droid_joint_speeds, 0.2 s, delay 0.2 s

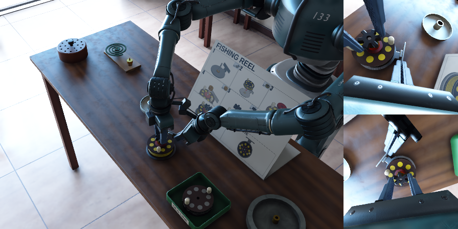R joints 84 20 -103 64 -89 74 58, 564 -127 71, 0 0 -100, 22 98 0, 37. L joints 76 8 -113 77 -108 25 -168, 488 -123 21, 23 -59 -77, -93 -36 0, 3. Torso joints 446. Base. Camera 1029 544 949, -44 -58 -69, -80 60 0

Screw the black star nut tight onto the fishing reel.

[0.03, -0.03, -0.07, -0.05, 0.07, -0.03, 2.02, 0.75, -0.01, -0.01, 0.00, -0.02, 0.01, -0.01, -0.02, 1.00, 0.004, 0.000, 0.000, 0.00]
